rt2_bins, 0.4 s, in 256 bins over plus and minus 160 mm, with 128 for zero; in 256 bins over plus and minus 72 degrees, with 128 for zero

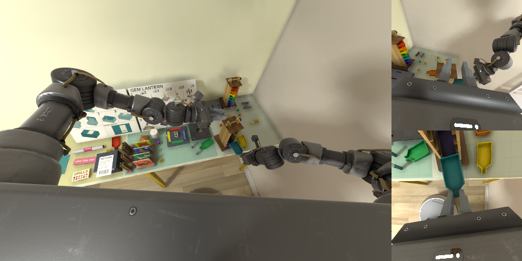R 403 -245 111, 39 20 -90, 45 -90 0, 14. L 490 -95 350, 27 -92 -28, -96 -28 1, 25. Base. Camera 119 4 796, 53 3 -85, 5 -100 0

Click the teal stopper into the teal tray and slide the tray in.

0 144 137 128 128 127 128 255 128 128 128 128 128 128 198 128 128 128
